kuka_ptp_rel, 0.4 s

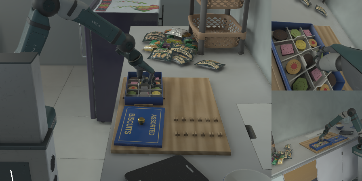R joints 65 16 112 23 0, 289 -458 53, -6 14 -99, 41 -90 -16, 0, tips 33 78 95, 29 110 122, 5 41 64. Torso joints 535. Base. Camera -1228 -470 783, 90 3 -44, 2 -100 -1

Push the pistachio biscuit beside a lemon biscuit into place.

PTP_REL {A1 -0.23, A2 -0.13, A3 -0.61, A4 0.69, A5 -0.01}
